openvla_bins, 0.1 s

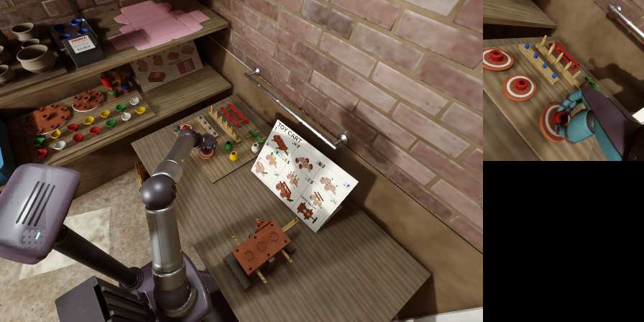R -174 -57 1262, -6 57 82, 60 -64 49, 20, tips 15 30 124, 24 64 126, 6 64 125, -10 41 57, -22 41 51. Base. Camera 1865, -1 -59 -81

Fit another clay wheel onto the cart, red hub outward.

138 139 115 130 125 138 11 128 130 127 128 127 128 128 127 128 128 129 127 128 129 127 128 128 128
